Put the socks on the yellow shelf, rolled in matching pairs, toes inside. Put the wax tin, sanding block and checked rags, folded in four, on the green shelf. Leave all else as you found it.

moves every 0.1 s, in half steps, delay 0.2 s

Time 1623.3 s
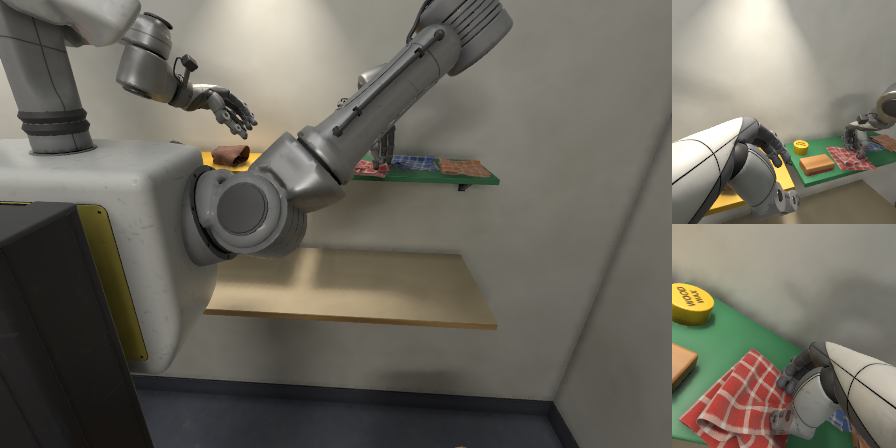C525 R531563490504600496531503595032t515527635i524575635m507575636r489576632e543486387 L447535459565575514493524403041t514478634i525420635m507420635r489420631e334470431

Ri501501500
hold
R498498500
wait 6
Ri499500500
R498498500502498500500t500497500i499504500m500503500r500503500
R498498502t499493500i499508500m500506500r500507500
R499498504500496498500t498490500i500510500m500510500r500510500
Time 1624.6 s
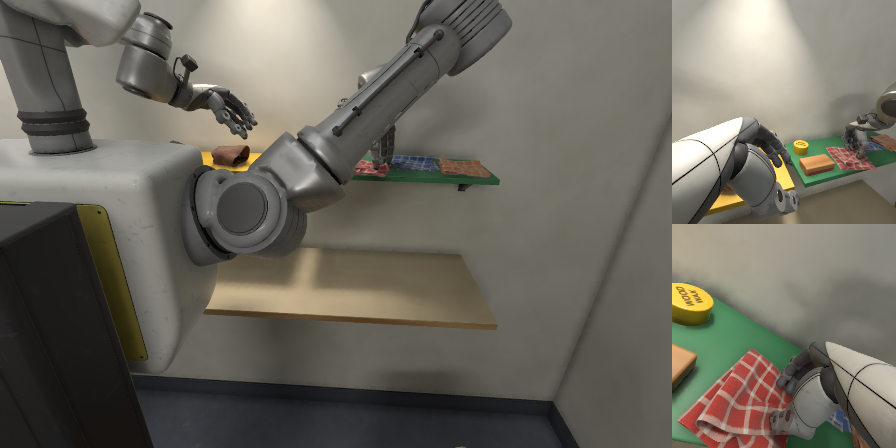C525 R531563490504600496531502595033t515526635i524576635m507576635r489576632e543487387 L447535459565575514493524403041t514478634i525420635m507420635r489420631e334470431

R497496504500494498500t498489499i501512500m500511500r500511500
R497496504t499491499m500509500r500508500
R498498502502496500500i500504500r500505500
R498498502502494500500i500501500
R498498502500494500500
